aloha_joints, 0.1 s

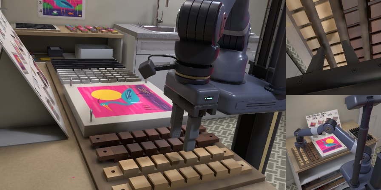R joints -46 60 49 0 72 43, 480 441 74, 0 -1 -100, 6 -100 1, 41. Torso joints 534. Base. Camera 740 858 329, -35 -87 -34, -94 34 9
[-0.811, 1.050, 0.851, -0.005, 1.249, 0.754, 0.38, 0.534, 0.000, 0.000, 0.000]

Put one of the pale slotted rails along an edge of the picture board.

[-0.806, 1.072, 0.848, -0.005, 1.229, 0.750, 0.38, 0.534, 0.000, 0.000, 0.000]
